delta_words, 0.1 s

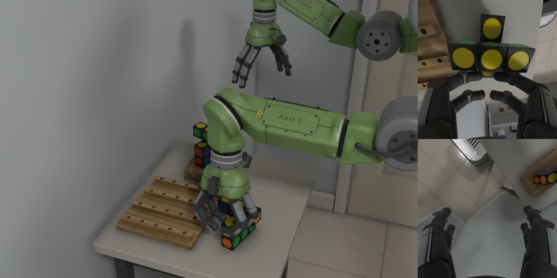R 132 552 1239, 0 100 0, -88 0 -48, 126, tips 18 -74 147, 18 74 147, -18 74 147, -18 -74 147. L 16 678 766, -4 99 -12, 82 -4 -57, 17, tips 19 17 129, 18 -15 131, -18 -11 129, -18 12 129. Base. Camera 1518, -1 52 86, 100 2 0

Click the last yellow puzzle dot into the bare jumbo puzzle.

R right 0m500500500 L down 1 near 1 tipaway 0 close 1m500499500r500500500 B500500500
